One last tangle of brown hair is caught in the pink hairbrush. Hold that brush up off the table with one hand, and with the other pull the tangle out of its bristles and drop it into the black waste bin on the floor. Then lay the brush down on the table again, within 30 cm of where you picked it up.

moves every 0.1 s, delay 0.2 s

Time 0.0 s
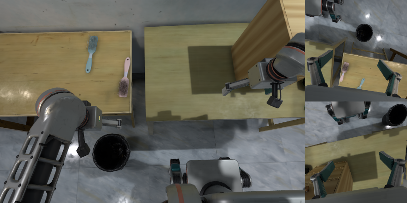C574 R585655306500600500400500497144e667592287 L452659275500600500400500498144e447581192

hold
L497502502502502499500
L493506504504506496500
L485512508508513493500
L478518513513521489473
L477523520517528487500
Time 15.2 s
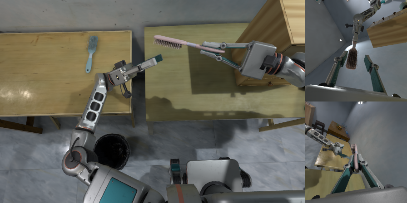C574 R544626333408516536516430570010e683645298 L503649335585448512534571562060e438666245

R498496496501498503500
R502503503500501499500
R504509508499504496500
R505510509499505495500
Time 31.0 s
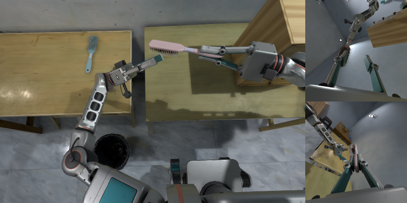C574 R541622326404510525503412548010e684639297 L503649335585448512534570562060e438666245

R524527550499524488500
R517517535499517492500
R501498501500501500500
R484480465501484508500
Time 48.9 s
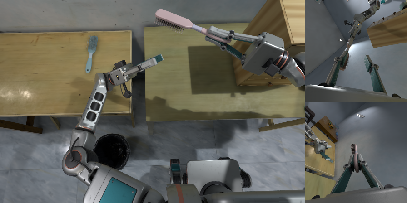C574 R545614336409497541519408535010e684643298 L503649335585448512534570562060e438666245

R499511496474500504500e499501500
R500503499
hold
hold
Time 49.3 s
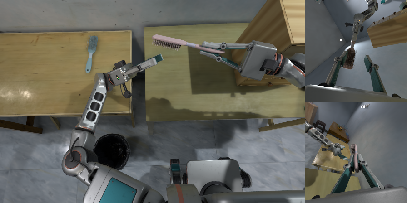C574 R543625332407513534515427567010e685638297 L503649335585448512534570562060e438666245

hold
R497493492509496500500
R494488485518492500500
R494488485517492500500
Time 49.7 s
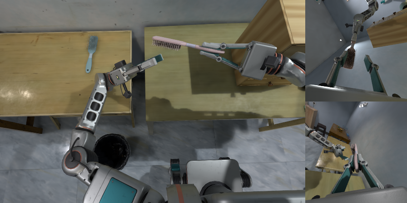C574 R543625332407513534515430570010e685638297 L503649335585448512534570562060e438666245

R498495494510496499500
R506511513503505494500
R514522529499513490500
R513521528499513490500
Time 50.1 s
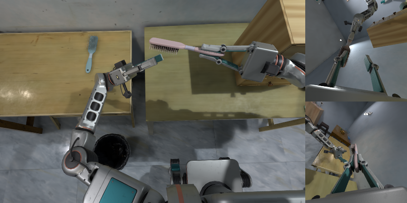C574 R542622328405509529510420559010e685636297 L503649335585448512534570562060e438666245

R507510514499507495500
R495492490501496503500
R487478472502487510500
R487478473502487510500
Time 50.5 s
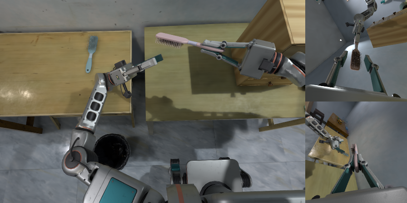C574 R545627335410518539510419558010e686634297 L503649335585448512534570562060e438666245

R494488486501493505500
R505508510499505497500e502496500
R513522527498513491500e502493499
R514521527498513491500e501494499
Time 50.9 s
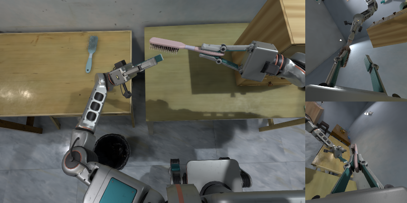C574 R542622328405510529510419558010e685636297 L503649335585448512534570562060e438666245

R508509515499507495500
R496492490501496503500
R487479473502487509500
R486479473502487510500
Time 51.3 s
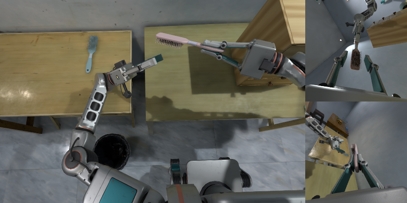C574 R545627335410518539510420559010e686634297 L503649335585448512534570562060e438665245

R493488486501493506500
R505507510499504497500
R513522527498513491500
R514521527498513491500
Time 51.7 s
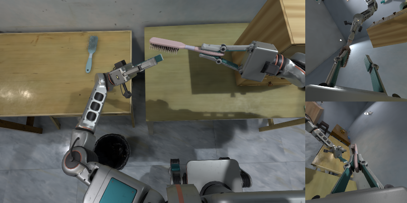C574 R542622328405509529510419558010e685636297 L503649335585448512534570562060e438666245

R507511514499507495500
R496491491501496503500e500498500
R487479474501488509500e499502501
R490485481493493510500e497509501
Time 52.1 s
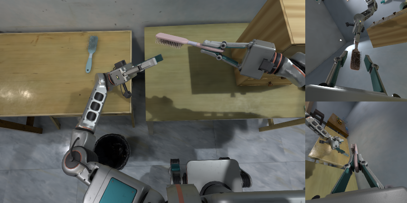C574 R545628335410518539510420559010e685635297 L503649335585448512534570562060e438666245

R498498498484501507500
R503506508484505504500
hold
hold
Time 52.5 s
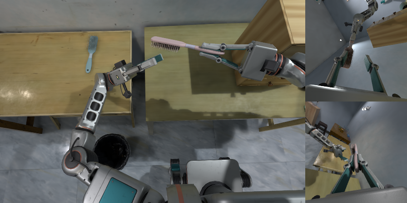C574 R543624331406513533513427567010e685637297 L503649335585448512534570562060e438665245

R500500500499501500500
hold
hold
hold
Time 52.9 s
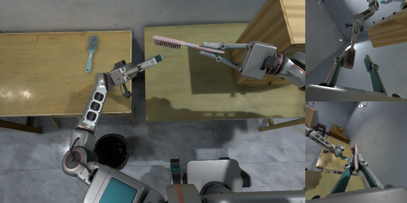C574 R543625332407513534516431570010e684639297 L503649335585448512534570562060e438665245

R500501500518497493500
R500501501535495487500
R501500501540494485500
R501500500528496489500
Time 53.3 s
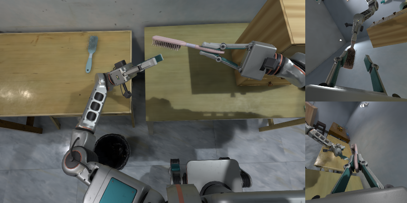C574 R543625332407514534512424564010e684638297 L503649335585448512534570562060e438666245

R501500500497500500500
R500501500470504510500e496519503
R500500500466505512500
R500500501482503507500
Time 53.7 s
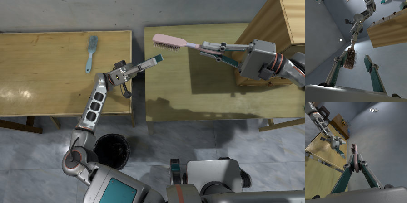C574 R543625332407514534503411546010e686631296 L503649335585448512534570562060e438665245

R500499500514498496500
R500499499537494487500
R500500500536495487500e505472496
R500500500519497493500
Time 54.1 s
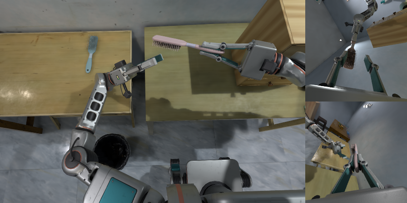C574 R543625332407514534508418556010e685636297 L503649335585448512534570562060e438666245

R500501500487502505500
R500501500463505513500
R500501501463505513500
R500500501481503507500
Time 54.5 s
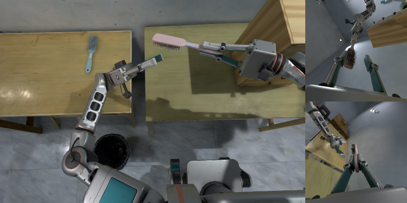C574 R543625332407514534503410544010e686630296 L503649335585448512534570562060e438666245

R500499500514498496500e503490499
R500499499537495488500
R501500500536495487500
R501500500519497493500
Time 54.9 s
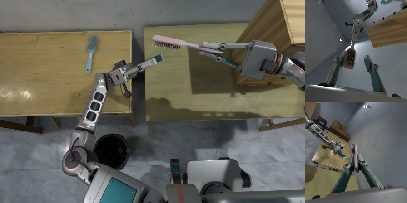C574 R543625332407514534508418556010e685636297 L503649335585448512534570562060e438666245

R500500500487502504500
R500500500463505513500e494526503
R500501500463505513500
R500500501481503507500
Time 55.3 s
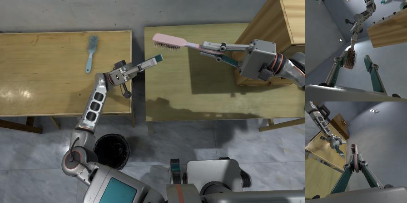C574 R543625332407514534503410544010e686631297 L503649335585448512534570562060e438666245

R500500500514498496500
R500500500537495487500
R500500500536495487500e506472496
R501499500519497493500
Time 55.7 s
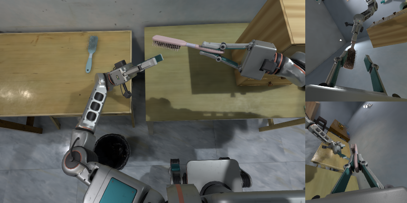C574 R543625332407514534508418556010e685636297 L503649335585448512534570562060e438666245

R500500500487502504500
R500500500463505513500
R500501500460506515500
R500500500471504511500
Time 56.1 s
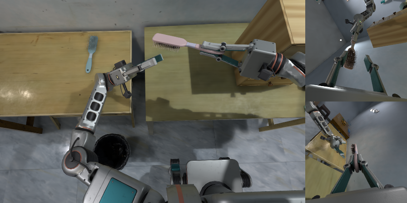C574 R543625332407515534502410544010e686630296 L503649335585448512534570562060e438666245

R500499500486502506500
R500499499494501503500
R500500500
hold
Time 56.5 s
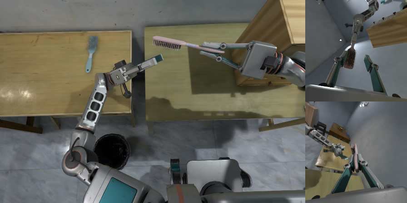C574 R543625332407514534515430570010e684639297 L503649335585448512534570562060e438666245

hold
L500495503500500501464
L501489506500500501460
L502482511500500501460
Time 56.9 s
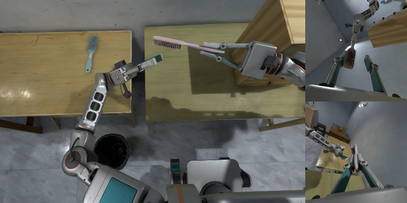C574 R543625332407514534516431570010e684640297 L503649335585448512534570562060e438666245

L503479513500500500469
L504481512
L504487508
L503493504500500500500
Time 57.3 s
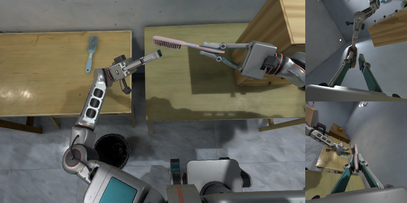C574 R543625332407514534516431570010e684640297 L504643338585449512534571562019e438664247

L501497502
hold
R500500500
hold
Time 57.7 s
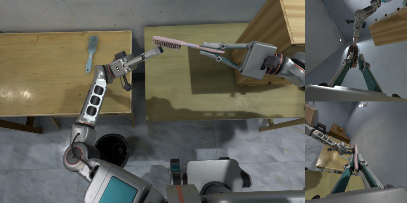C574 R543625332407514534516431570010e684640297 L504641340585449512534571562018e439663249

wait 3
L500499501
L500498501500500500497
L501497503
L501496503
L501496504
hold
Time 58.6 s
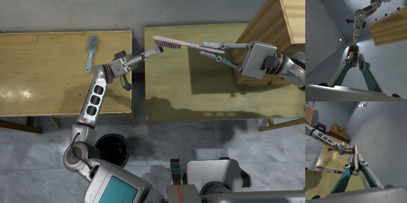C574 R543625332407514534516431570010e684640297 L504640340585449512534571562016e439663249

L500498502
hold
hold
hold
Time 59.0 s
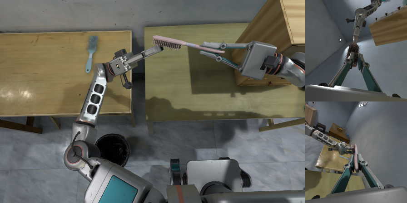C574 R543625332407514535516431570010e684640297 L505640341585449512534571562015e440663250

L500499500500500500493
L500499500500500500493
L500500500500500500493
hold
L500500500500500500495
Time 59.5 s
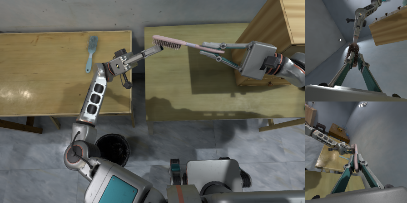C574 R543625332407513535516431570011e684640297 L505639341585449512534571562008e440663250

hold
hold
hold
hold
L500501499
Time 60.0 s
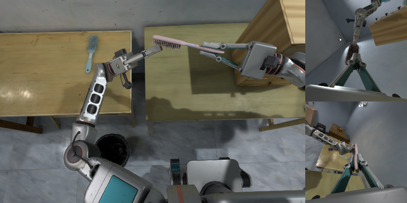C574 R543625332407514534516431570010e684640297 L505639341585449512534571562000e440663250

L499503497
L498505495
L497508493
L496510491
L497510491
hold
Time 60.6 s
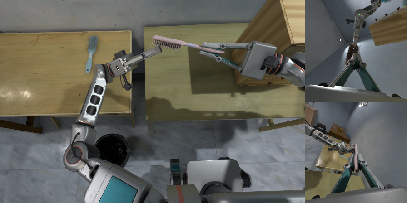C574 R543625332407514534515431570010e684640297 L504641340585449512534571562000e439663249

L499503497
hold
hold
L503499499499498498512
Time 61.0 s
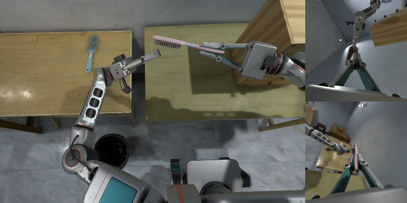C574 R543625332407514534516431570010e684640297 L503643338585449512534571562000e438664247

L507498497498496496523
L513496493497492493500
L517495490495489490519
L521495488493486488500
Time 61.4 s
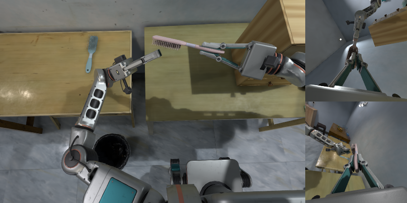C574 R543625332407514534516431570010e684640297 L504643337584447514534571562016e438664246

L524495487492485486512
L526496486492484486500
L527495486492483486509
L526495486492483486500
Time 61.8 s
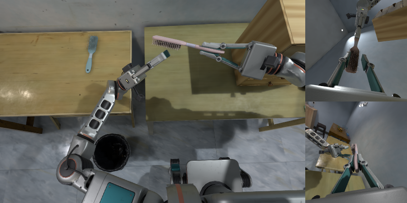C574 R543625332407514534515431570010e684640297 L511641334573439529534570562046e434665237

L526494487492484486500
L527492491493487488500
L527489496495489491500
L526484503497493495500
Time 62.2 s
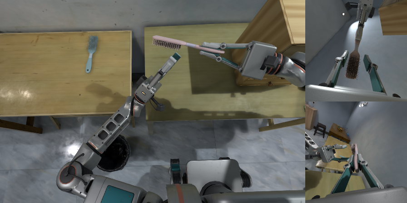C574 R543625332407514534515431570010e684640297 L519639329555431547534570562055e434670232

L524480508
L519480511499499499500
L515483511
L510488509
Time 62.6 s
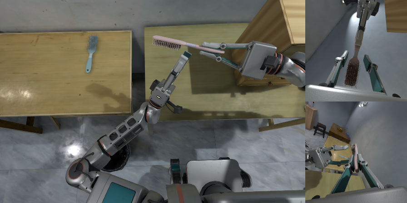C574 R543625332407514534516431570010e684640297 L528634329544430556534571562055e438677235

L506491506
hold
hold
hold
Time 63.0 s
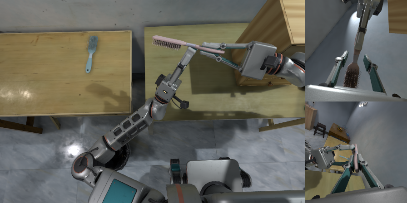C574 R543625332407514534516431570010e684640297 L532630333544430556534571562055e441679240

L500500500500500500460
L500500500500500500460
L500500500500500500460
L500500500500500500460
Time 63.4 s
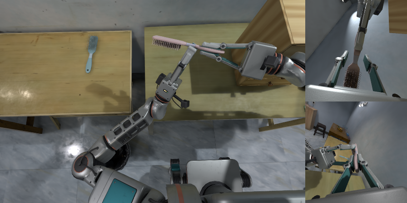C574 R543625332407514534516431570010e684640297 L532629333544430556534571562054e441679240

L500500500500500500476
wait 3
R500500500500500500539
hold
hold
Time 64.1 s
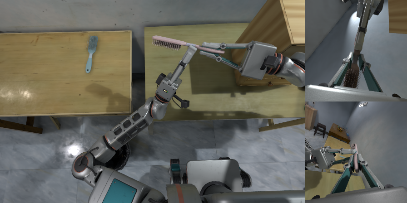C574 R543625332407514534516431570010e684640297 L532629333544430556534571562020e441679240

hold
hold
hold
L500500500503495503500e499497502
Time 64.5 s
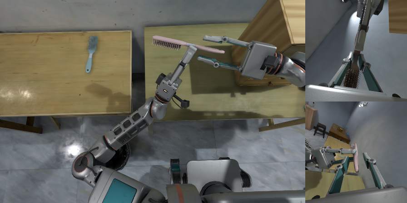C574 R543625332407514534516431570050e684640297 L532629333544430556534571562020e441679240

L500500500508488509500
hold
L500500501499501500500
R500500500 L500500500491513490500
L500499500487521483500
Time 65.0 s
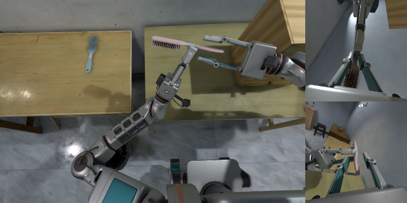C574 R543625332407514534516431570050e684640297 L532629333543429556524569569020e441678240

L500500500491515488500
L500500500500501499500
L500500500508487510500
L500500500513479517500
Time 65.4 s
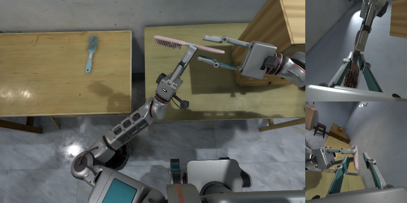C574 R543625332407514534516431570050e684640297 L532629333543430556543571555020e441678240

L500500500509485512500
L500500500500499501500
L500500500492513490500
L500500500487521483500
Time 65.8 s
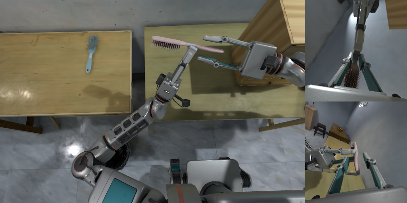C574 R543625332407514534516431570050e684640297 L532629333543429556524569568020e441678240

L500500500491515488500
L500500500500501499500
L500499500506491507500
hold
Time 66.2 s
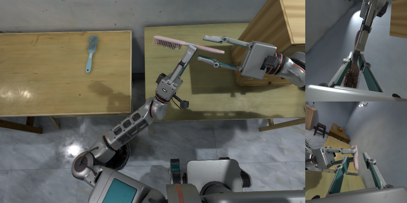C574 R543625332407514534516431570050e684640297 L532629333543430556543571555020e441679240

L500499500503495504500
hold
hold
hold
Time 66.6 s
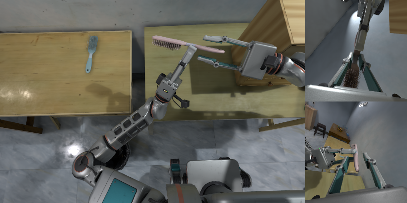C574 R543625332407514534516431570050e684640297 L532629333543429556535570562020e441679240

R500500500500500500485
R500499501500500500460
R500499501500500500460
R500499501500500500460
R500500500
hold
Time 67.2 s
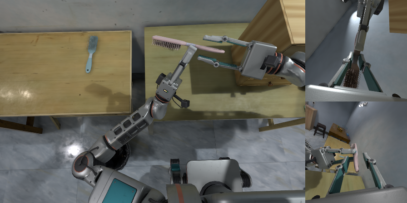C574 R543625332407514534516431570050e684640297 L532629333543430556534570562020e441679240

hold
R500500500500500500466
hold
hold
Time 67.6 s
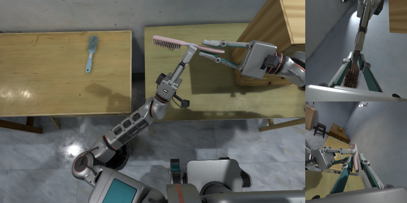C574 R543625332407514534516431570011e684640297 L532629333543430556534570562020e441679240

hold
hold
hold
L500500500500500500524
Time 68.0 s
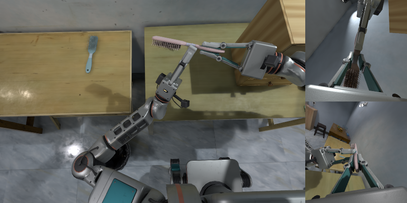C574 R543625332407514534515431570011e684640297 L532629333544430556534571562020e441679240

hold
hold
hold
hold
hold
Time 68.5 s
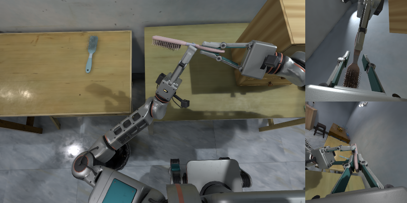C574 R543625332407514534516431570011e684640297 L532629333544430556534571562045e441679240

L499502498
L497506496
L493512491
L489519485
L484524484501501501500
L481525486502503503500
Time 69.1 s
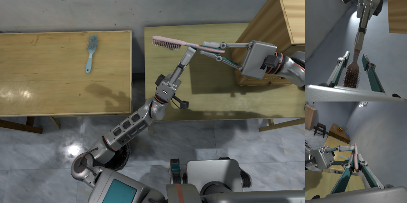C574 R543625332407514534515431570011e684640297 L531631332544430556534571562045e440678239

L478524494503506505500
L476521503505509508500
L473517510505510509500
L471513515504509509500
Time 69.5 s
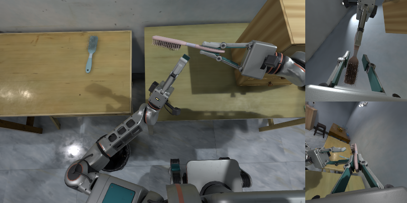C574 R543625332407514534515431570010e684640297 L526638327547430554534571562045e436675232

L473509514502507506500
L478505512
L485502508
hold
